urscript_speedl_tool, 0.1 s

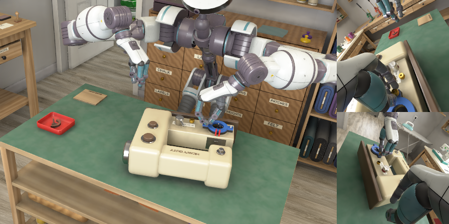R -67 670 1331, -1 100 0, 62 0 -79, 5, tips 22 40 153, 24 77 155, 9 54 93. L 208 735 1190, -1 100 -2, 100 2 5, 1, tips 17 -49 150, 33 -78 154, 9 -64 152. Base. Camera 874, 4 52 86, 100 -8 0

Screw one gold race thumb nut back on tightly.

speedl(in_tool([0.000, 0.000, 0.000, 0.00, 0.00, 0.00]), a=5) # right
rq_move(244) # right
set_thumb([0.000, 0.000, 0.000]) # right
set_index([0.000, 0.000, 0.000]) # right
set_middle([0.000, 0.000, 0.000]) # right
speedl(in_tool([0.000, 0.000, 0.000, 0.02, 0.01, 1.70]), a=5) # left
rq_move(255) # left
set_thumb([0.000, 0.000, 0.000]) # left
set_index([0.000, 0.000, 0.000]) # left
set_middle([0.000, 0.000, 0.000]) # left
set_base([0.000, 0.000, 0.00])
